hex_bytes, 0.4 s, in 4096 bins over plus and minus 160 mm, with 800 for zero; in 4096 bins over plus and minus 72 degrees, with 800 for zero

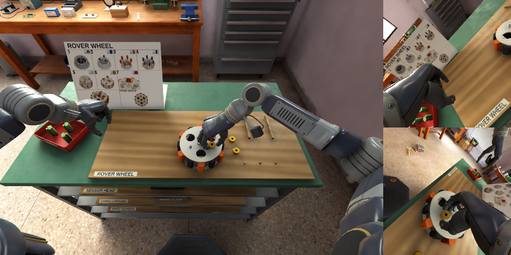R 76 541 344, 1 100 -1, -99 1 -15, 27, tips 16 26 124, 24 68 125, 6 68 125, -10 41 57, -22 41 52. L -294 465 366, 0 100 0, -26 0 -96, 23, tips 15 -20 125, 15 -73 126, 7 -44 74, -10 -40 66, -21 -39 60. Base. Head 0 52. Camera 639, 0 79 61, 100 0 0

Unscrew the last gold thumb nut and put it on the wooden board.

8048027FB7FA7FDC8AB3C7F17F77FF8018108018008008008017F583E7FA7F2842800800800800800800C20800800800800800800800800800800800800800800800800800800800800
